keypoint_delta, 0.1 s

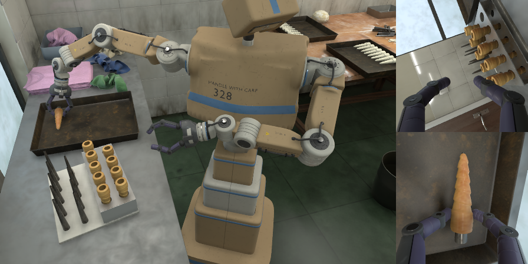R -654 828 1152, -26 94 -23, -90 -32 -29, 28, tips 0 -23 146, 0 22 146. L -142 630 735, -98 19 1, 18 94 -29, 37, tips 0 27 146, 0 -27 147. Base. Camera 863, 0 63 77, 100 0 0

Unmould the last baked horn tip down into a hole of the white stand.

R514474490498496497527508501t500506498i500492498 L501500500500504499499495502t500500500i500500500 B500500500
